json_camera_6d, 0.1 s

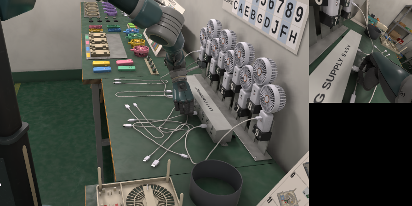R 138 50 1230, 15 90 42, 9 41 -91, 0, tips 17 39 106, 19 54 108, 7 44 71, -10 41 63, -21 40 56. Base. Camera 1470, 4 -86 -51
{"arm": {"position": [0.138, 0.050, 1.230], "rotation": [0.985, -0.171, 0.025, 0.095, 0.409, -0.908], "gripper": 0.000, "thumb": [0.017, 0.039, 0.106], "index": [0.019, 0.054, 0.108], "middle": [0.007, 0.044, 0.071], "ring": [-0.010, 0.041, 0.063], "little": [-0.021, 0.040, 0.056]}, "base": [0.000, 0.000, 0.000]}

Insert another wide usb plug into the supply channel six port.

{"arm": {"position": [0.142, 0.049, 1.230], "rotation": [0.985, -0.172, 0.024, 0.094, 0.409, -0.908], "gripper": 0.000, "thumb": [0.018, 0.044, 0.104], "index": [0.020, 0.050, 0.106], "middle": [0.007, 0.044, 0.070], "ring": [-0.010, 0.041, 0.063], "little": [-0.021, 0.040, 0.056]}, "base": [0.000, 0.000, 0.000]}
